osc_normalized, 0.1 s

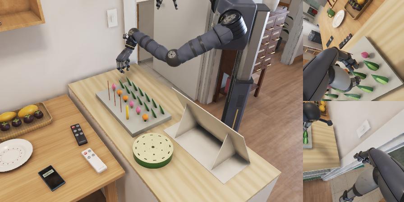R 402 -182 455, 0 0 -100, 100 0 0, 96, tips 15 -12 123, 21 106 124, 4 106 125, -13 107 122, -28 104 102. L 643 124 164, -19 8 -98, -79 -61 10, 17, tips 15 -31 124, 23 -63 126, 6 -64 125, -10 -40 66, -22 -39 60. Base. Camera 411 1485 959, 4 -80 -60, -100 -6 2

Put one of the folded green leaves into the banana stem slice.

[0.000, 0.000, 0.000, 0.000, 0.000, 0.000, -1.00, 0.000, 0.000, 0.000, 0.000, 0.000, 0.000, 0.000, 0.000, 0.000, 0.000, 0.000, 0.000, 0.000, 0.000, 0.000, -0.003, -0.033, -0.070, 0.001, -0.001, 0.009, 0.59, 0.000, 0.000, 0.000, 0.000, 0.000, 0.000, 0.000, 0.000, 0.000, 0.000, 0.000, 0.000, 0.000, 0.000, 0.000, 0.000, 0.000, 0.000]
